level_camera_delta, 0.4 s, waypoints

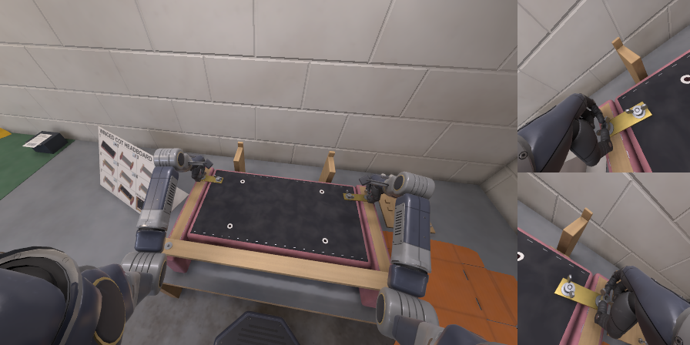R 415 607 421, 0 100 0, 25 0 97, 3, tips 18 33 106, 19 59 107, 6 45 63, -10 43 56, -22 42 51. L -237 607 523, 0 100 1, -10 1 -100, 4, tips 18 -33 106, 19 -59 108, 7 -45 63, -10 -43 56, -22 -42 50. Base. Camera 769, 0 75 67, 100 0 0

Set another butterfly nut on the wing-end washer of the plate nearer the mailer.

R500507500500500500497t500503498i501495499m500500500r500500500l500500500 L502502500500500500496t502496498i500504499m500500500r500500500l500500500 B500500500
